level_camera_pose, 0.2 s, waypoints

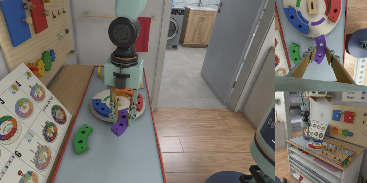R -29 466 550, 0 100 0, 99 0 -15, 44. Base. Camera 557, 3 52 85, 100 -6 0
R493617387500600500599500485044 B500500500

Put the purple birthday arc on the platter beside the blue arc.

R493617395500600500589500454035
